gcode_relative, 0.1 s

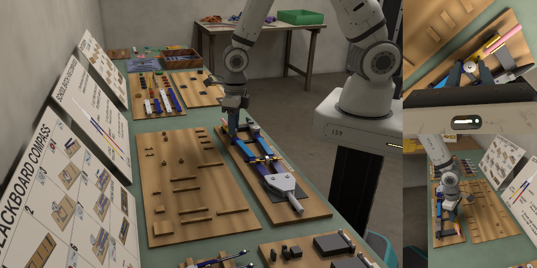R 279 -332 49, 0 0 -100, -97 -24 0, 33. Base. Camera 1147 132 511, -74 -50 -44, -55 83 -1

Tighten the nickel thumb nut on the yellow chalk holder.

G91 G1 X0.0 Y0.0 Z0.0 A0.0 B0.0 C0.0 S0.3
